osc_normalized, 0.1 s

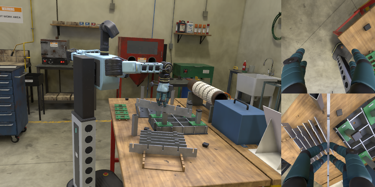R 196 -508 232, 1 -1 -100, 88 47 1, 0, tips 19 -7 129, 19 8 130, -19 7 130, -19 -7 130. L 271 507 233, 0 0 -100, 41 -91 0, 112, tips 19 66 131, 19 -66 131, -19 -66 131, -19 66 131. Base. Camera -640 -1457 619, 56 79 -25, 82 -56 6

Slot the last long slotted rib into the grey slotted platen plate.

[0.084, 0.122, 0.015, 0.005, 0.001, -0.066, 1.00, 0.000, 0.000, 0.000, 0.000, 0.000, 0.000, 0.000, 0.000, 0.000, 0.000, 0.000, 0.000, 0.000, 0.000, 0.000, 0.000, 0.000, 0.000, -1.00, 0.000, 0.000, 0.000, 0.000, 0.000, 0.000, 0.000, 0.000, 0.000, 0.000, 0.000, 0.000, 0.000, 0.000, 0.000]
